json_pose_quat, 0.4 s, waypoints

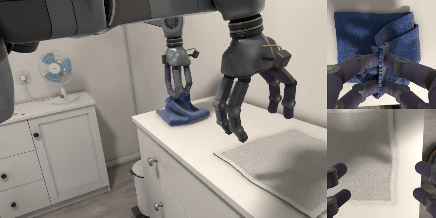R 669 212 1097, 12 11 -99, -73 -66 -16, 99, tips 22 -59 176, 22 59 176, -22 59 176, -22 -59 176. L 383 588 1044, 0 -1 -100, 64 -77 1, 1, tips 22 11 174, 22 -10 174, -22 -9 173, -22 9 173. Camera 673 -338 1313, -34 88 -31, 94 33 -10
{"right": {"position": [0.669, 0.212, 1.097], "rotation": [0.076, -0.911, 0.404, -0.032], "gripper": 0.099, "thumb": [0.022, -0.059, 0.176], "index": [0.022, 0.059, 0.176], "middle": [-0.022, 0.059, 0.176], "ring": [-0.022, -0.059, 0.176]}, "left": {"position": [0.383, 0.588, 1.044], "rotation": [0.005, 0.940, 0.342, -0.001], "gripper": 0.001, "thumb": [0.022, 0.011, 0.174], "index": [0.022, -0.010, 0.174], "middle": [-0.022, -0.009, 0.173], "ring": [-0.022, 0.009, 0.173]}}

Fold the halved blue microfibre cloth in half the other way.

{"right": {"position": [0.669, 0.212, 1.098], "ring": [-0.022, -0.060, 0.176]}, "left": {"position": [0.376, 0.603, 1.034], "rotation": [0.003, 0.940, 0.340, 0.000], "gripper": 0.000, "thumb": [0.022, -0.010, 0.163], "index": [0.022, 0.021, 0.157], "middle": [-0.022, 0.019, 0.157], "ring": [-0.022, -0.020, 0.157]}}
